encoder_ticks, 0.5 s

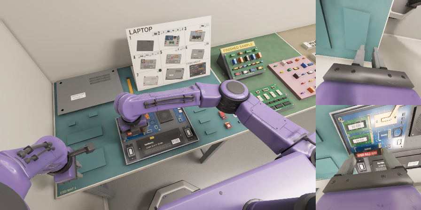R joints 84 -9 92 74 -60 -111 -61, 418 157 52, -1 0 -100, 0 -100 0, 79. L joints 170 13 -27 135 -4 -35 81, 329 391 73, 0 0 -100, -100 0 0, 25. Torso joints 722. Base. Camera 123 174 712, 50 -19 -84, -33 -95 2
3009,1946,3089,2892,1369,788,1352,79,3979,2194,1741,3586,1998,1649,2974,25,722,0,0,2048

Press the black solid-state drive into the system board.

2998,1946,3079,2894,1347,807,1344,74,3979,2194,1741,3586,1998,1649,2973,25,722,0,0,2048
